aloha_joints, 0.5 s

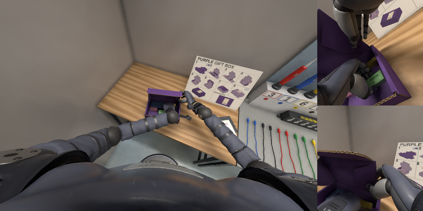R joints 10 31 -36 98 26 -16 47, 546 -82 129, 29 67 -68, 93 -4 36, 0, tips 14 45 120, 22 60 125, 5 59 125, -11 58 122, -28 59 109. L joints 27 5 -69 83 -15 -77 68, 485 -40 29, 11 11 -99, -99 3 -10, 27, tips 15 -23 124, 21 -65 126, 4 -66 125, -13 -62 122, -28 -62 110. Torso joints 827. Base. Head 5 59. Camera 117 6 723, 52 4 -86, 9 -100 0
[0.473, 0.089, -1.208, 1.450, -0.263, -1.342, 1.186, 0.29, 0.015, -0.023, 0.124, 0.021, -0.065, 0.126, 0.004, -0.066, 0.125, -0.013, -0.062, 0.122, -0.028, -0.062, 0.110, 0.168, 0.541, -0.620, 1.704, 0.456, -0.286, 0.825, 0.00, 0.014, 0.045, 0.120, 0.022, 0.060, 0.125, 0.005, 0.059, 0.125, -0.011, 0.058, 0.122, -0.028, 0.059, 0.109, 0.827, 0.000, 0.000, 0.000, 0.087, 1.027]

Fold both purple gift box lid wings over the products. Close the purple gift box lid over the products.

[0.472, 0.095, -1.204, 1.456, -0.260, -1.339, 1.184, 0.37, 0.015, -0.019, 0.125, 0.021, -0.069, 0.126, 0.004, -0.071, 0.125, -0.013, -0.067, 0.122, -0.028, -0.067, 0.110, 0.172, 0.543, -0.625, 1.700, 0.460, -0.285, 0.825, 0.00, 0.014, 0.075, 0.100, 0.020, 0.039, 0.116, 0.005, 0.050, 0.120, -0.011, 0.049, 0.119, -0.028, 0.059, 0.109, 0.827, 0.000, 0.000, 0.000, 0.088, 1.026]
